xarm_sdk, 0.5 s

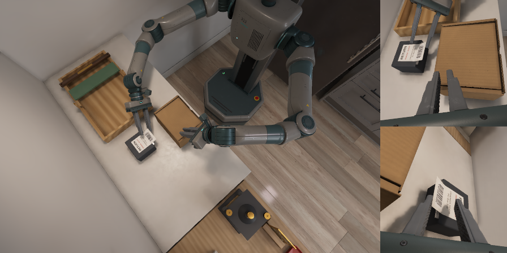R 880 -63 99, 49 70 -53, 79 -10 60, 45. L 762 110 189, 21 -63 -74, -98 -12 -17, 14. Base. Camera 928 314 1069, -22 -22 -95, -68 73 -1
right.set_servo_cartesian([880.2, -63.2, 98.5, 131.0, -36.8, 117.5])
right.set_gripper_position(298)
left.set_servo_cartesian([762.1, 110.0, 189.3, -166.8, -40.3, -91.4])
left.set_gripper_position(92)
base.move(0.0, 0.0, 0.0)

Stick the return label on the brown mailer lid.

right.set_servo_cartesian([880.5, -62.5, 99.2, 131.1, -36.9, 117.7])
right.set_gripper_position(3)
left.set_servo_cartesian([761.8, 110.0, 189.7, -166.8, -40.3, -91.4])
